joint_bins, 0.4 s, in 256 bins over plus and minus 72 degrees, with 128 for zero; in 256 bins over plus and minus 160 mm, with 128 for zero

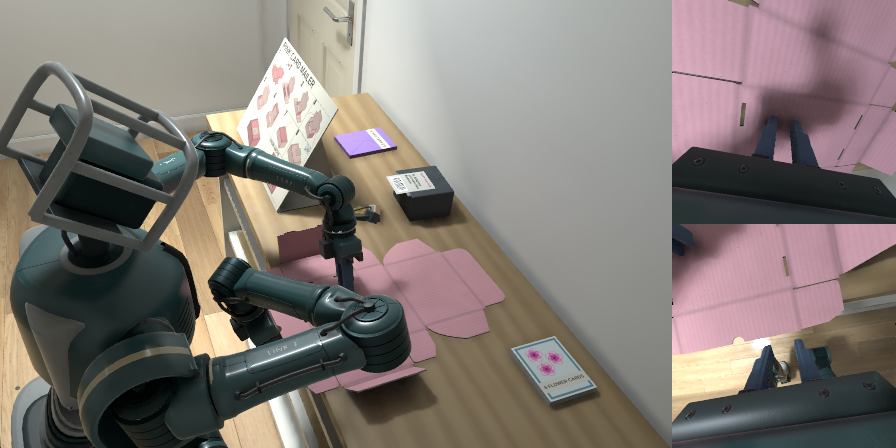R joints 104 13 -103 135 -105 85 -55, 295 -22 42, 36 -1 -93, -3 -100 0, 30. L joints 82 37 -85 92 -85 76 -129, 496 99 19, 0 -32 -95, -4 -95 32, 19. Torso joints 334. Base. Camera 19 -806 989, 35 70 -62, 91 -42 4

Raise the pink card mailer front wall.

119 118 114 121 110 126 136 69 128 128 128 128 128 128 128 47 128 128 128 128
